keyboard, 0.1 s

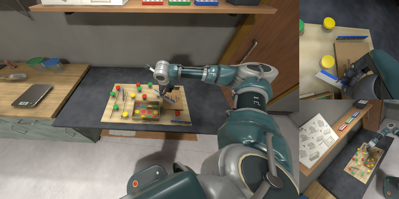R 79 498 436, -17 97 -18, 65 25 72, 0, tips 15 40 124, 24 51 125, 5 53 125, -10 43 56, -22 42 51. Base. Head -21 52. Camera 609, 0 79 61, 100 0 0

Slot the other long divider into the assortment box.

> a18 r1 s12 k1 q4 j1
